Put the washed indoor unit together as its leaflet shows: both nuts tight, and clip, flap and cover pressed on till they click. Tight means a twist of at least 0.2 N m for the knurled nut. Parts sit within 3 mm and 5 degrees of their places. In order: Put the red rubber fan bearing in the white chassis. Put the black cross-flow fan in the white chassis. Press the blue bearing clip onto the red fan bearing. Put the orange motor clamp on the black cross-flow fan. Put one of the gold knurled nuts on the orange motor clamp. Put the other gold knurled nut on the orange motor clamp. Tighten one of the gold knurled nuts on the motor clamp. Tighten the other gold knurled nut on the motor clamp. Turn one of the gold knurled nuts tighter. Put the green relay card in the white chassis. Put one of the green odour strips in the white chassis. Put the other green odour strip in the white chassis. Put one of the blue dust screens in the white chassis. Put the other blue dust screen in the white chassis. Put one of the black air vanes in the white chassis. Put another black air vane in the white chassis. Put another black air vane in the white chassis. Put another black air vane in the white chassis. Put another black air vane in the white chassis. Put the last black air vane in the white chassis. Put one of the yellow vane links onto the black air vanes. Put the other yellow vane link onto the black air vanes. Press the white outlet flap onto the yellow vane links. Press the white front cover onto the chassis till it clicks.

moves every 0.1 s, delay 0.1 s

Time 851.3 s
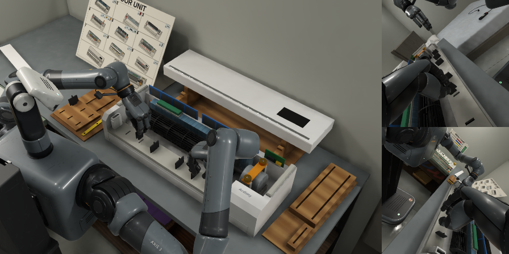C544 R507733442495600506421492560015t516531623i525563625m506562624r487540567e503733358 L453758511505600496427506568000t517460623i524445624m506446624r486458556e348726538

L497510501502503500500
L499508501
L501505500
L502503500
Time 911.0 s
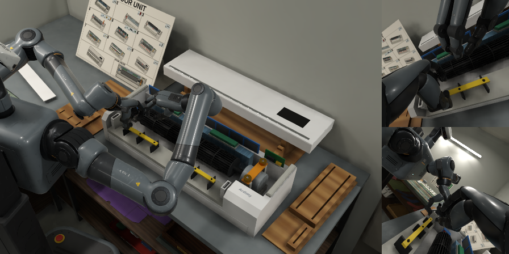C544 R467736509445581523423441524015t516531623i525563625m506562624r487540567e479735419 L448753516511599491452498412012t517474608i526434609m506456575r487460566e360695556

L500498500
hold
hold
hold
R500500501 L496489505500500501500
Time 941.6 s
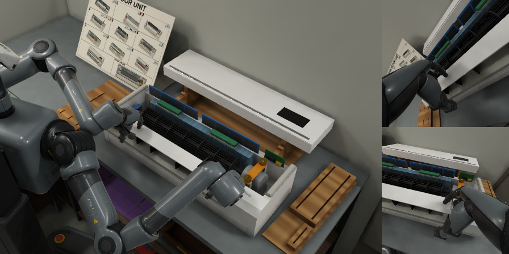C544 R521753442463588529572508569045t517504624i527588625m506544575r487540567e447752395 L446754505482597517448505415045t517496624i527412625m506456575r487460567e376695539

R500510500 L500511500500500500500
R500512500500500501500 L500514501
R501513501 L501515501i500502500
R502513502
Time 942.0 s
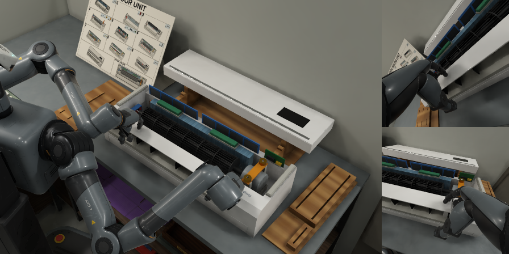C544 R521754442465588531572504569046t517504624i528590625m506544575r487540567e445754396 L445755504485597519448508415046t517496624i527410625m506456575r487460567e377697539

Ri500497501 L502514502
Ri500496501 Li500504500
Li500504501
R502508502 L502508502i500505501
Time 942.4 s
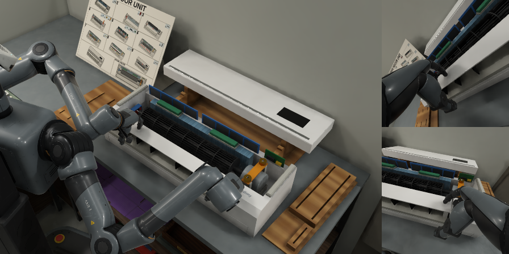C544 R521754442465588532572503569046t517504624i527590625m506544575r487540567e445755396 L445755504486597520448510415046t517496624i528410624m506456575r487460567e377697539

R502502502i500496501 L502503502
R502494502 L502495502i500506501e498491500
R501486501i500497500e506486495 L501486501e498486499
R499476500i500500499e505477489 L499476500i500502500
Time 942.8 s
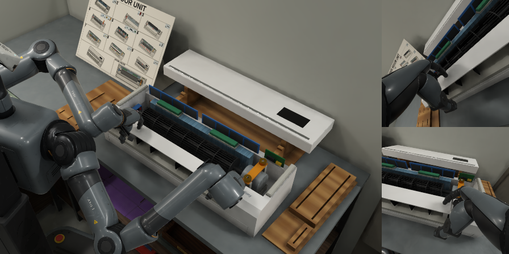C544 R522753443463588530572506569044t517504624i527586626m506544575r487540567e446754396 L446754505483597518448506415044t517496624i527414625m506456575r487460567e376696539

R498471499i500502500e506474488 L498472499i500498500
R499474500i500502500 L499474500i500497500
R500480500 L501480500
R501489500 L501490500
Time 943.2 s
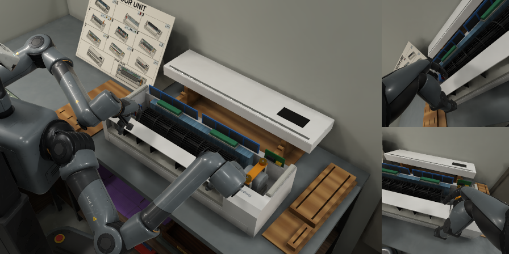C544 R521742442463588529572507569045t517504624i527587625m506544575r487540567e449745392 L445742505482597517448505415045t517496624i527413625m506456575r487460567e375691539

Ri500501500 L500497500
hold
hold
L506509509e499499501
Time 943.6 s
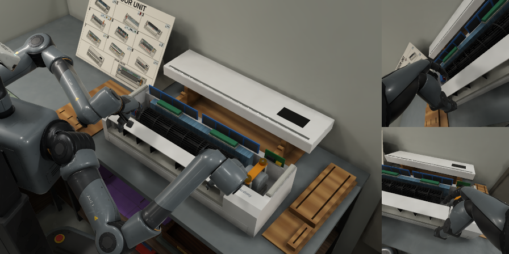C544 R521740442463588529572508569045t517504624i527588625m506544575r487540567e450743392 L446741505482597517448505415045t517496624i527412625m506456575r487460567e375690539

L512518517500501500500e498497501
L514524520e498497501
L513526518500501499500e500502501
L508524510500501499500
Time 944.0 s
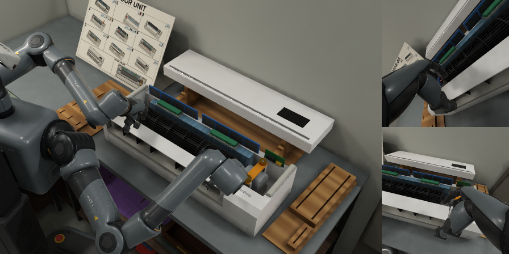C544 R522740442463588529572508569045t517504624i527588625m506544575r487540567e450744392 L451749512482597517447505415045t517496624i527412625m506456575r487460567e375689539

L502521503
L500513500
L499506500
hold
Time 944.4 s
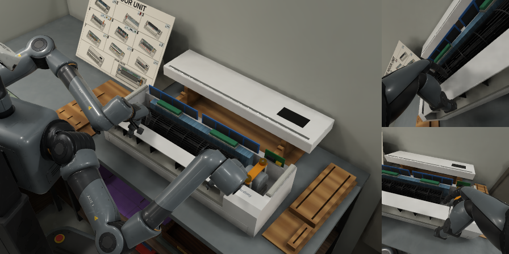C544 R522740442463588529572507569045t517504624i527588625m506544575r487540567e450744392 L452756513482597517446505416045t517496624i527412625m506456575r487460567e376692539

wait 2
Lt500496500i500503500
hold
Lt500496500i500503500
Lt500497500i500504500
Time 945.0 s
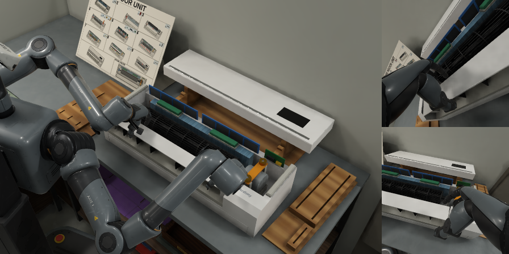C544 R522740442462588529572507569045t517504624i527588625m506544575r487540567e450744392 L452757513483597517446505416041t517493624i527415625m506456575r487460567e375692539

Lt500497500
Li500504500
Lt500502500i500504500
L500500500i500505500
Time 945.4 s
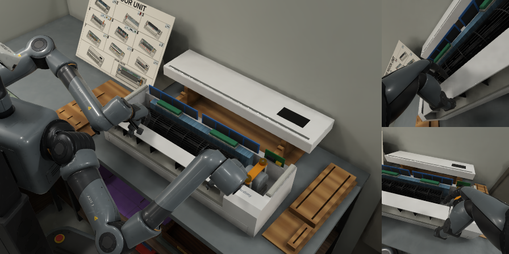C544 R522740442463588529572507569045t517504624i527588625m506544575r487540567e450744392 L452757513483597517446505416037t517491624i527419625m506456575r487460567e375692539

Lt500499500i500501500
Lt500494500i500505499m500500499r500500499
R499500500 Lt500489500i499509499m500500497r500500497
Lt500488499i499511498
Lt501488499i499513498m500500497r500500497
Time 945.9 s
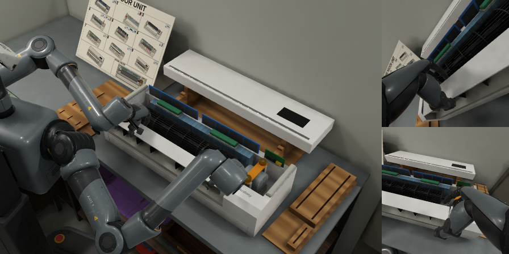C544 R521740442462588529572507569045t517504624i527588625m506544575r487540567e450744392 L452757513483597517447505416035t517490624i526421625m506456573r487460565e376692539

Lt501488499m500500497r500500497
Lm500500497r500500497
Lm500500497r500500497
hold
Lm500500497r500499497
